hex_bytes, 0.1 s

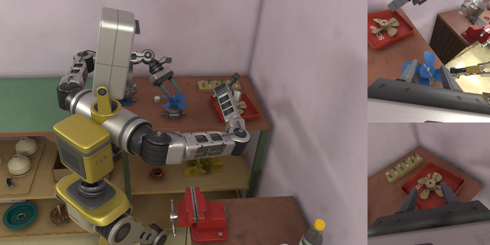R 269 883 1374, 34 57 74, 91 0 -42, 58. L -8 882 1378, 61 64 -45, -60 0 -80, 57. Base. Camera 1006, 3 61 79, 100 -5 0

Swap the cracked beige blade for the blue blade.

8008008008008008007927AF7CD79783975178E7E4800800800
